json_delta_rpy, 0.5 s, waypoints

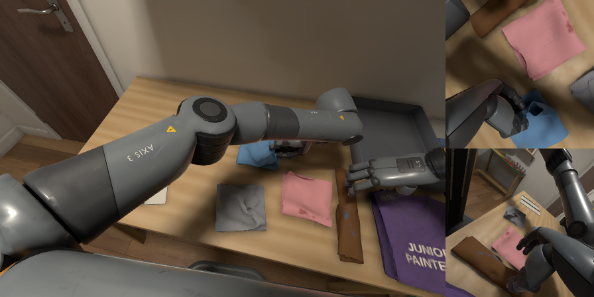R 364 -316 111, 1 -1 -100, 10 99 -1, 60, tips 17 9 124, 27 84 125, 6 85 125, -16 85 121. L 517 -109 37, 3 83 -56, -4 56 83, 18, tips 17 -29 123, 25 -63 124, 6 -64 124, -14 -64 121. Base. Head 8 55. Camera 122 10 580, 57 8 -82, 14 -99 0

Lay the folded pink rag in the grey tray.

{"right": {"position": {"x": 0.0, "y": 0.1, "z": 0.0}, "thumb": {"thumb_x": 0.1, "thumb_y": 0.1, "thumb_z": 0.0}, "index": {"index_x": -0.4, "index_y": 0.2, "index_z": 0.0}, "middle": {"middle_x": 0.0, "middle_y": 0.2, "middle_z": 0.0}, "ring": {"ring_x": 0.4, "ring_y": -0.2, "ring_z": 0.0}}, "left": {"position": {"x": -1.5, "y": -5.8, "z": -0.7}, "rotation": {"roll": -0.5, "pitch": 0.0, "yaw": 0.0}, "thumb": {"thumb_x": 0.2, "thumb_y": 0.4, "thumb_z": -0.2}, "index": {"index_x": 0.0, "index_y": -0.3, "index_z": 0.0}, "middle": {"middle_x": 0.0, "middle_y": -0.4, "middle_z": -0.2}, "ring": {"ring_x": -0.3, "ring_y": -0.4, "ring_z": 0.2}}}
